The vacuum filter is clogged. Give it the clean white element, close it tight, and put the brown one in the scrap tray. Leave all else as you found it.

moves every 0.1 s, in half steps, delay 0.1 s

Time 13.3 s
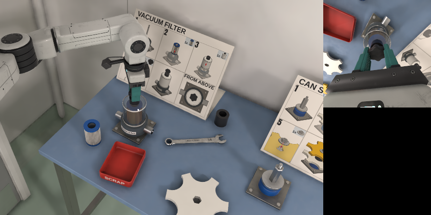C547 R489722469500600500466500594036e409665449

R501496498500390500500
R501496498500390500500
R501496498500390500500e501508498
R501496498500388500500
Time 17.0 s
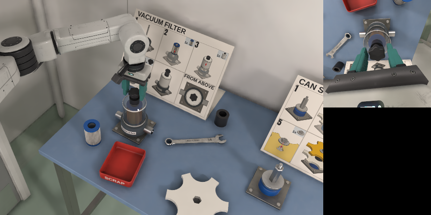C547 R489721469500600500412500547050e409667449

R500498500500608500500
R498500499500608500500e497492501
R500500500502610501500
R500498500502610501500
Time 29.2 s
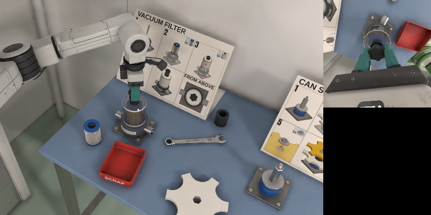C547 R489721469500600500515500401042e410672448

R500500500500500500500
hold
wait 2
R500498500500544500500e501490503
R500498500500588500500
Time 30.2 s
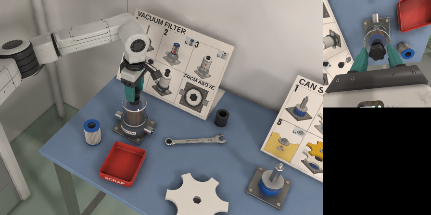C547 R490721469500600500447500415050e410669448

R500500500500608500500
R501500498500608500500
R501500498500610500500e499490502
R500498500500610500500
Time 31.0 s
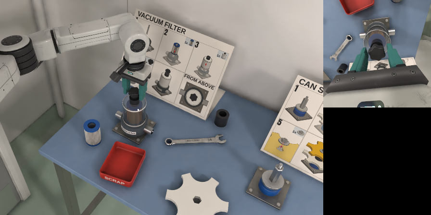C547 R490721469500600500416500554050e409665449

R500500500500608500500
R498498499500610500500e499490502
R498498499500608500500
R500498500502608501500
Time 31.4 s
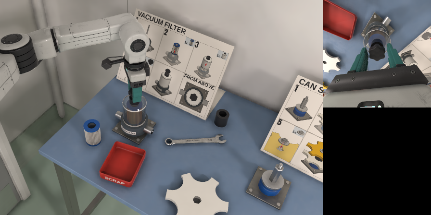C547 R489721469500600500480500598050e409664449

R501500498500608500500e502494501
R501500498500610500500
R500498500500608500500
R500498500500608500500e497490501
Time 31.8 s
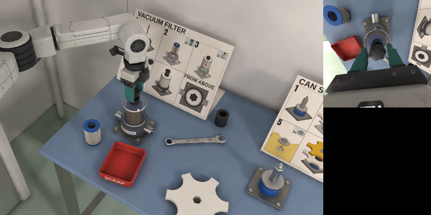C547 R489721469500600500555500583050e409663449

R500500500500608500500
R500500500500608500500
R500500500500608500500e500496500
R500498500500604500460
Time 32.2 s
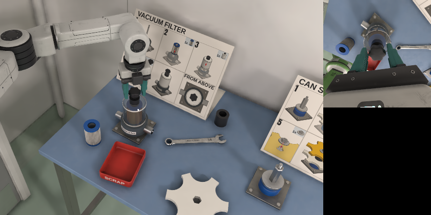C547 R490721469500600500598500519050e409662449

R498498499500574500460
R501500498500542500460
R500500500500518500500
hold
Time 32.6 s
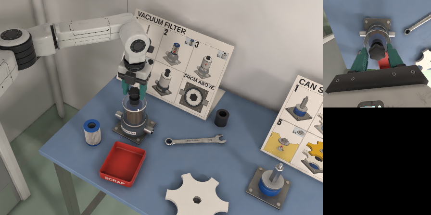C547 R489721469500600500594500465050e409661449

hold
hold
hold
R500498500500500500460
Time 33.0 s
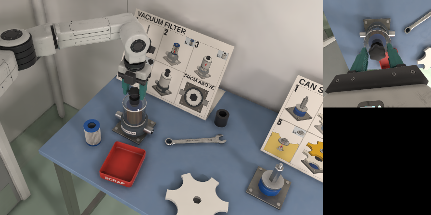C547 R489721469500600500593500462048e409661449

R500498500500500500461
hold
hold
R500498500500454500500e496494500
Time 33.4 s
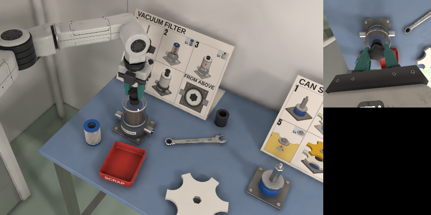C547 R490721469500600500593500462036e410661449

R500498500500408500500
R500498500500388500500
R500498500501388498500e500506500
R500498500501388498500
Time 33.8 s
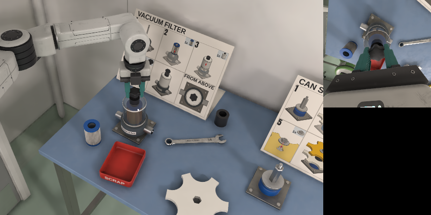C547 R489721469500600500597500524036e409662449

R500498500500388500500e498502499
R500498500500388500500
R500498500500388500500
R500498500500386500500e500502500
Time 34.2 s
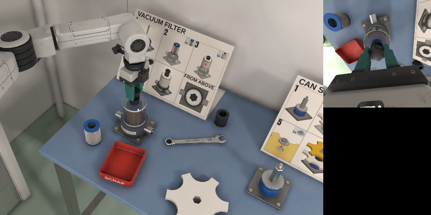C547 R489721469500600500549500587036e409663449

R500498500502386501500
R500498500502388501500
R500498500500388500500e500504500
R500498500500388500500
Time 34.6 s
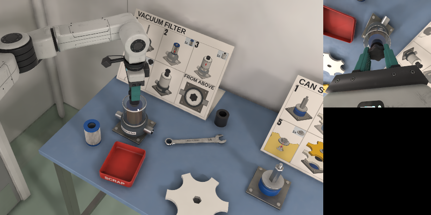C547 R489721469500600500469500595036e409664449

R500498500500386500500
R500498500500386500500e503506499
R500498500500388500500
R500498500500388500500
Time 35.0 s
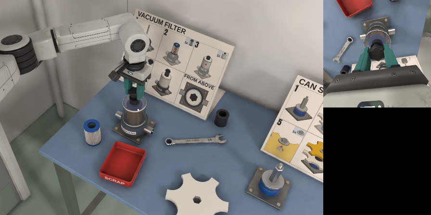C547 R489721469500600500409500542036e409665449

R500498500500386500500e500504500
R500498500500386500500
R500498500500388500500
R500498500500388500500e501508498
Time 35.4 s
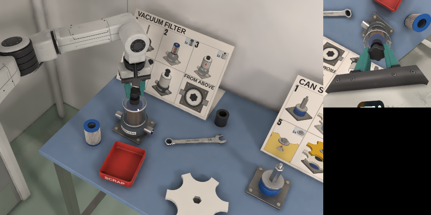C547 R490721469500600500408500462036e409667449

R500496500500394500500
R500494500500432500500
R500494500
hold
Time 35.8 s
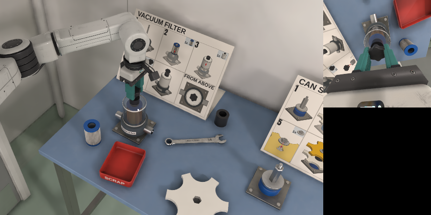C547 R490720469500600500446500416036e410669448

hold
hold
R499488497
R501474492
R510462476500504500500
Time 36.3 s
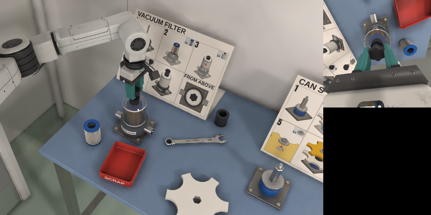C547 R490719469500600500446500416036e410668448

R522462455500506500500
R534474425500508500500e525488498
R544490403500508500500e533496494
R549500390500510500500e543504490
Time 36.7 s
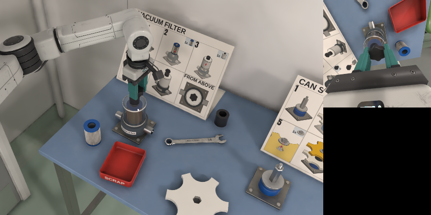C547 R494712460500600500443500418036e412665448

R550500389499510502500e549508486
R550504389499510502500e560508482
R550512389500510500500e559512479
R547534396498510499500e556522476
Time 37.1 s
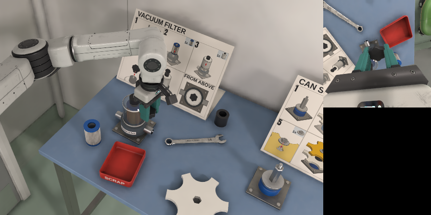C547 R504712437500600501437500422036e423666445

R541558409498512499500
R531586433500510500500
R519606456500508500500
R509616480500508500500e504560480
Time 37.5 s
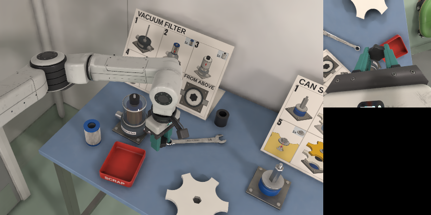C547 R512724417499600500431500427036e434673440

R502618494501508498500e494554484
R500612500501506498500e494550484
R500600500501506498500e494548482
R500574500500504500500e497534486
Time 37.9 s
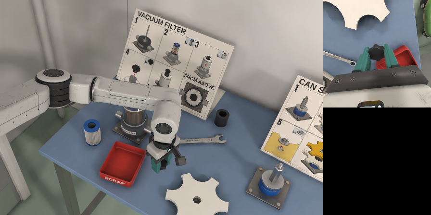C547 R514749415500600500428500431036e434685436

R500550500
R500532500
R498524499500502500515
R500512500501500498512
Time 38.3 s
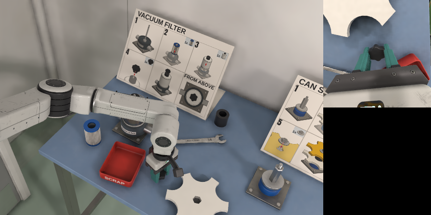C547 R514762415499600500426500432036e434691433

hold
R500498500500500500500
hold
hold
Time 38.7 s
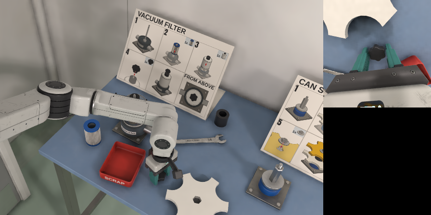C547 R514763415500600500426500433048e434692433

hold
hold
R500486500
R500468500500498500500
R500438500500496500500
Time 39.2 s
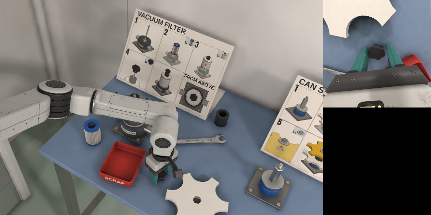C547 R514761415500600500426500433048e434692433

R498412499500494500500e500456520
R500390500500494500500e501444522
R498378504500494500500e501440522
R493376517500492500500e497440523
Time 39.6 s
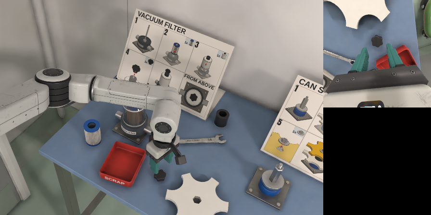C547 R514742415500600500429501430048e434684437

R484380532500490500510e488442523
R474398556499488502500e472448525
R464418580499488502500e456456527
R455448600499488502500e445466527
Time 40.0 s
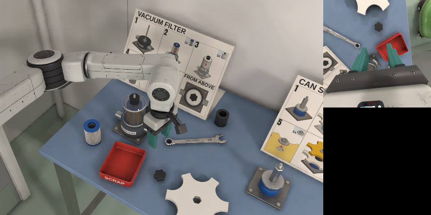C547 R510718424500600501434501424049e431672442

R450472611500488500500e440478524
R447490614500490500500e439488520
R446496616500490500500e444494515
R450498611500490500500e454494511
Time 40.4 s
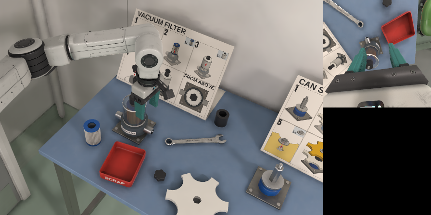C547 R499713447500600500441500420058e419666447

R453502604500490500500e464492508
R464514580502492501500
R475530553502494501500
R489550526500496500500
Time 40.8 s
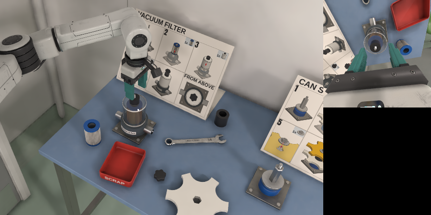C547 R490715467500600500446500416058e411665449

R496560509500496500470
R500554500
R501536498
R501518498
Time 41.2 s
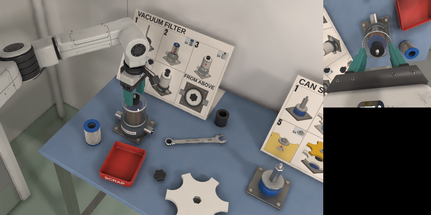C547 R489726469500600500448500415054e410671448

hold
hold
hold
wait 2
R500484500500500500490
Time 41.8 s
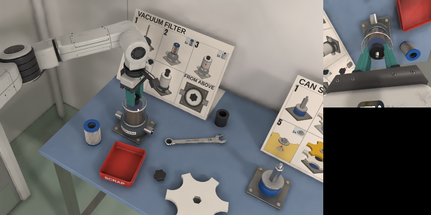C547 R490727469500600500448500415035e410673447

R500468500e496476505
R500442500
R498418499
R500392500
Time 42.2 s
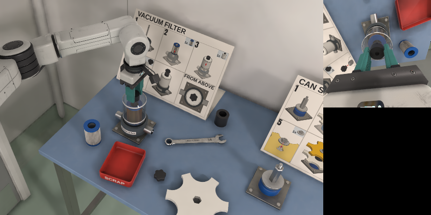C547 R489721469500600500448500415035e410669448

R502380496e508432506
R512384488e514430502
R526400474
R550434450
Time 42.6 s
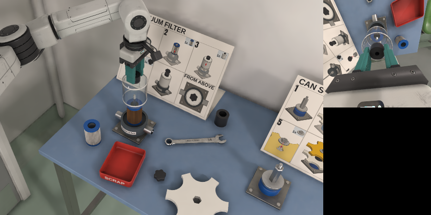C547 R490698468500600500448500415035e412656449

R571464430
R586486415
R591500410
R589518410
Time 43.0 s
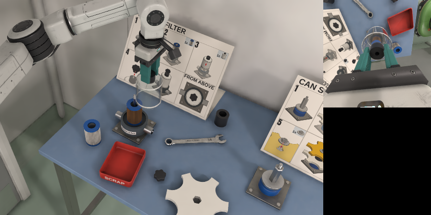C547 R504688455500600500448500415035e425651446

R583540418
R568572433e551504476
R547598451
R524614475
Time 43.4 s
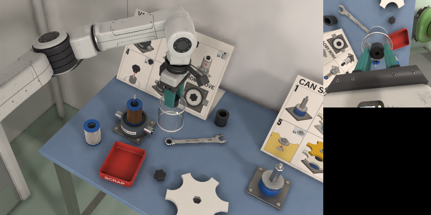C547 R521697437499600500448500415035e440654439

R511626489
R503622499
R500610500
R498584499
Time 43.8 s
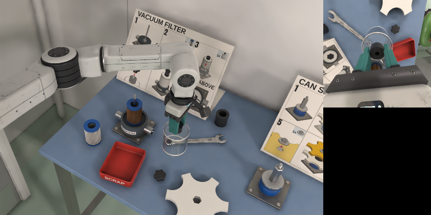C547 R525723434500600500448500415035e442667437

R498558499
R500536500
R500526500500500500514
R498514499500500500513
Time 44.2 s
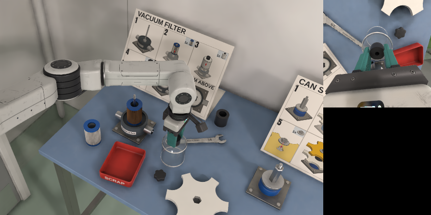C547 R525737434500600500448500415035e442675435

hold
hold
hold
hold
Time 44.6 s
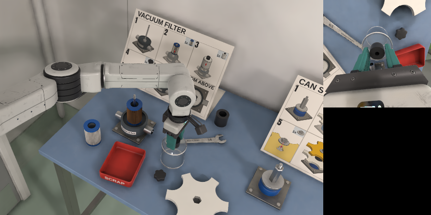C547 R524739434500600500448500415045e442676435

hold
hold
R500486500500500500528
R500470500
R500442500e501466509
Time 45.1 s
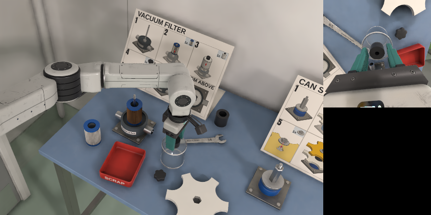C547 R524738434500600500448500415048e442675435

R499420502e497452512
R492406508
R482410516500500500500
R460434537
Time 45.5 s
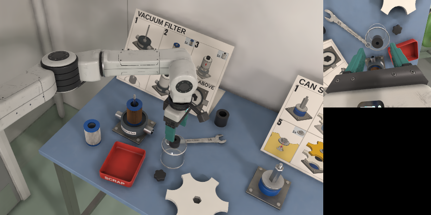C547 R524723435500600500448500415069e441667437

R441460557
R425482574e429492533
R417494582e423490532
R413500587
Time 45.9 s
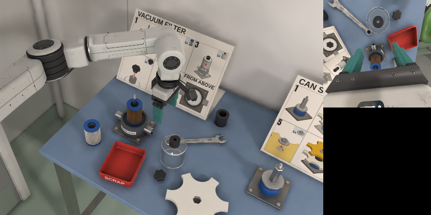C547 R513713446500600500448500415076e430663443

R414502583
R423512574
R437530560
R461558540e464524502
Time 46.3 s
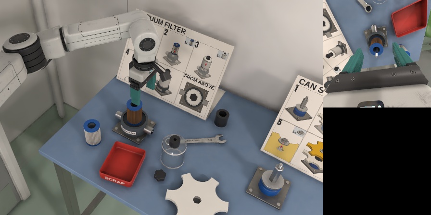C547 R495714463500600500448500415076e414664448

R480582522
R492588508
R497578501502500501475
R500556500
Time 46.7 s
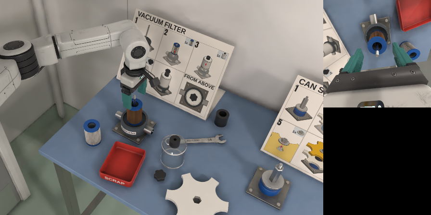C547 R490729469500600500448500415076e410671448

R500538500
R500518500
hold
hold
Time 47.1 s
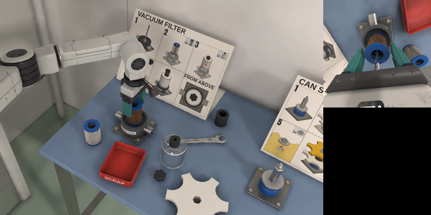C547 R489738469500600500448500415064e410676447

hold
hold
R500498500500500500495
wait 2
R499486497
R499472497500502500500
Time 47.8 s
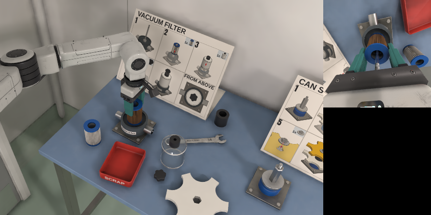C547 R489738469500600500448500415055e410676447

R500450500e497468507
R500430500498504499500e496458509
R500404500498506499500e498448510
R501390498500506500500e501442509
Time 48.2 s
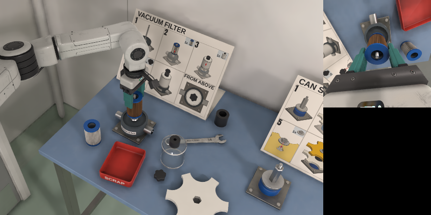C547 R489726469500600500446500416055e409670448

R499384493500506500500e501442507
R496392483499506502500e500444504
R494418458499508502500
R492448431500508500500
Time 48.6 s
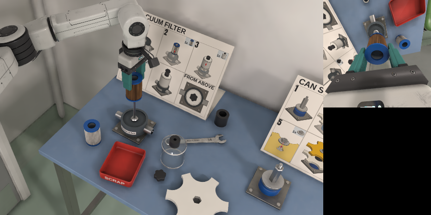C547 R489703466500600500442500418055e409658450

R486476405500508500500
R483494388500508500500e477480503
R481512381499510502500e484484502
R482526386497510501500e491510501
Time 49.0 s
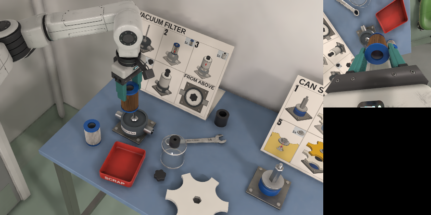C547 R486698446500600501437501422055e405655450

R485556402497510501500e501540498
R487582423498510499500e502552496
R493604451498510499500e501560494
R498614475498508499500e497562492
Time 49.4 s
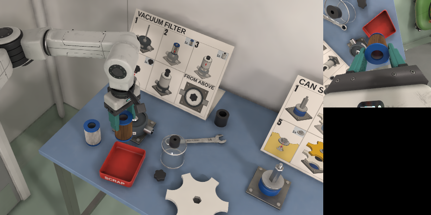C547 R483712427500600501431500427055e404661450

R499608491498506499500
R499592497500506500500e495564487
R498564499e494552489
R500540500
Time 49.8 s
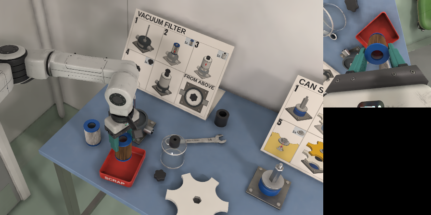C547 R483733425500600500428500431055e403674448

R500518500
hold
hold
R500514500
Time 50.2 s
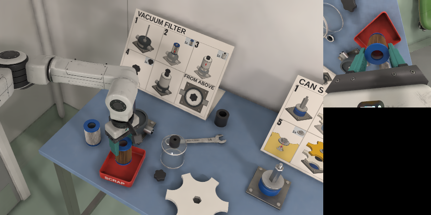C547 R483737425500600500428500431055e403678447

R500530500
R500542500
R498544499
R498536499
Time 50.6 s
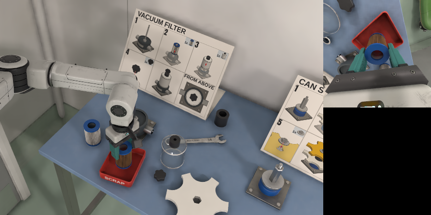C547 R483744425500600500428500431055e403681446

R500526500500500500514e499508497
R500512500500500500513
hold
hold
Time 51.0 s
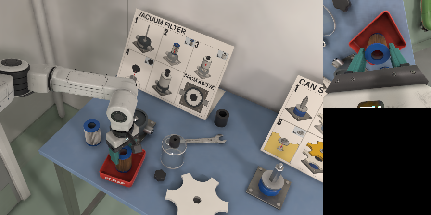C547 R483748425500600500428500431064e403684445

hold
hold
R500500500
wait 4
R500486500
R500470500
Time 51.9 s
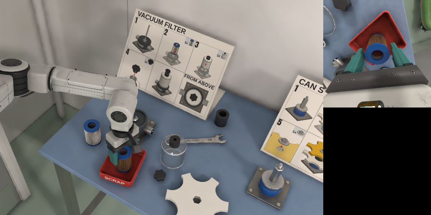C547 R483748425500600500428500431068e403684445

R500444500
R498420499e501458513
R497396503500498500500e502442516
R490386509500496500512e496436515
